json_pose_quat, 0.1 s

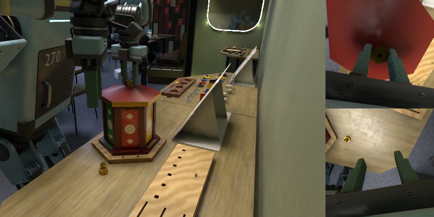R 358 -362 310, -1 -1 -100, 23 -97 1, 50. L 352 -25 254, 1 0 -100, 96 -28 0, 29. Base. Camera 533 -796 468, -7 93 -37, 99 9 4
{"right": {"position": [0.358, -0.362, 0.310], "rotation": [0.004, 0.993, 0.115, -0.004], "gripper": 0.050}, "left": {"position": [0.352, -0.025, 0.254], "rotation": [0.001, 0.800, 0.601, 0.002], "gripper": 0.029}, "base": [0.000, 0.000, 0.000]}

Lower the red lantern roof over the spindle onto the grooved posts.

{"left": {"position": [0.352, -0.025, 0.248], "rotation": [0.002, 0.800, 0.600, 0.002], "gripper": 0.000}}
